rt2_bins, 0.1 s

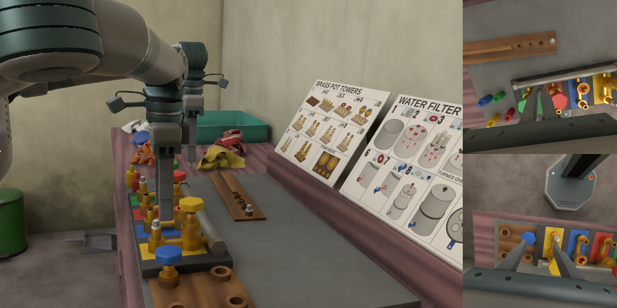R 450 -293 978, 0 1 -100, 5 100 1, 70. L 564 19 989, 1 0 -100, -5 -100 0, 12. Base. Camera 344 -1045 1277, 29 92 -25, 96 -29 4

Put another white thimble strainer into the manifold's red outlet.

0 129 122 120 127 128 156 116 113 122 131 128 128 128 238 128 128 128
